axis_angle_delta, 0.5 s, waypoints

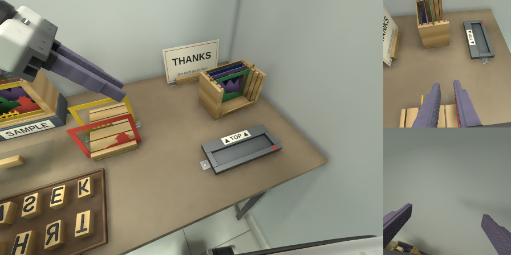R 602 -60 609, 67 64 -37, 54 -77 -36, 128. L 448 105 165, 12 -62 -78, -96 -27 7, 24. Camera 146 -10 387, 63 -8 -77, -13 -99 0

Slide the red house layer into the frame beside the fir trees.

right position: 0.0 0.0 0.0; rotation: -0.75 0.12 -0.65 0.1
left position: -3.3 8.5 0.0; rotation: 0.26 0.66 -0.71 2.4
